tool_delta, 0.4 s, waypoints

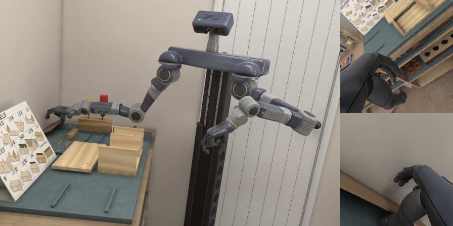R -631 607 1875, -47 85 25, -85 -51 12, 78, tips 15 -3 125, 24 91 125, 6 89 126, -10 40 66, -21 39 60. L 233 474 1281, 1 100 0, 100 -1 -5, 34, tips 15 -22 125, 24 -71 125, 6 -71 126, -10 -40 66, -22 -39 60. Base. Camera 678, 3 25 97, 99 -10 0

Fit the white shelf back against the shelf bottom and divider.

R503502496499502497488t500504501i500492500m500491500r500500499l500499500 L500500500500500500501t500500500i500500500m500500500r500500500l500500500 B500500501
